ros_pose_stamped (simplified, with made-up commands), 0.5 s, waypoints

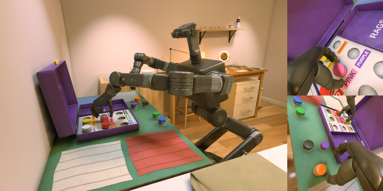R 411 -243 124, 0 0 -100, 71 70 0, 61, tips 15 9 124, 24 85 125, 6 85 125, -10 40 67, -22 39 60. L 673 50 72, 0 0 -100, -90 43 0, 60, tips 15 -9 124, 23 -84 125, 7 -84 126, -10 -40 66, -22 -39 59. Base. Camera 711 907 440, -28 -91 -31, -95 31 -4
right_pose: {position: {x: 0.4114, y: -0.2428, z: 0.1237}, orientation: {x: -0.384, y: -0.923, z: 0.002, w: 0.001}}
right_gripper: {position: 0.0612}
right_thumb: {thumb_x: 0.0151, thumb_y: 0.0088, thumb_z: 0.1243}
right_index: {index_x: 0.0237, index_y: 0.0849, index_z: 0.1253}
right_middle: {middle_x: 0.0062, middle_y: 0.0852, middle_z: 0.1254}
right_ring: {ring_x: -0.0100, ring_y: 0.0403, ring_z: 0.0665}
right_little: {little_x: -0.0215, little_y: 0.0389, little_z: 0.0596}
left_pose: {position: {x: 0.6730, y: 0.0504, z: 0.0723}, orientation: {x: 0.535, y: -0.845, z: -0.002, w: 0.002}}
left_gripper: {position: 0.0602}
left_thumb: {thumb_x: 0.0150, thumb_y: -0.0092, thumb_z: 0.1243}
left_index: {index_x: 0.0233, index_y: -0.0845, index_z: 0.1251}
left_middle: {middle_x: 0.0067, middle_y: -0.0843, middle_z: 0.1255}
left_ring: {ring_x: -0.0101, ring_y: -0.0401, ring_z: 0.0658}
left_little: {little_x: -0.0216, little_y: -0.0390, little_z: 0.0594}
base: {forward: 0.0000, left: 0.0000, turn_left: 0.000}

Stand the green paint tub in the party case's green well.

right_pose: {position: {x: 0.4112, y: -0.2429, z: 0.1238}, orientation: {x: -0.384, y: -0.923, z: 0.002, w: 0.000}}
right_gripper: {position: 0.0616}
right_thumb: {thumb_x: 0.0152, thumb_y: 0.0085, thumb_z: 0.1243}
right_index: {index_x: 0.0237, index_y: 0.0851, index_z: 0.1253}
right_middle: {middle_x: 0.0060, middle_y: 0.0851, middle_z: 0.1253}
right_ring: {ring_x: -0.0101, ring_y: 0.0404, ring_z: 0.0667}
right_little: {little_x: -0.0210, little_y: 0.0393, little_z: 0.0592}
left_pose: {position: {x: 0.6066, y: 0.0537, z: 0.1105}, orientation: {x: 0.493, y: -0.870, z: 0.001, w: 0.001}}
left_gripper: {position: 0.0611}
left_thumb: {thumb_x: 0.0151, thumb_y: -0.0084, thumb_z: 0.1243}
left_index: {index_x: 0.0233, index_y: -0.0850, index_z: 0.1251}
left_middle: {middle_x: 0.0066, middle_y: -0.0849, middle_z: 0.1255}
left_ring: {ring_x: -0.0101, ring_y: -0.0400, ring_z: 0.0658}
left_little: {little_x: -0.0215, little_y: -0.0389, little_z: 0.0594}
base: {forward: 0.0000, left: -0.0001, turn_left: 0.000}
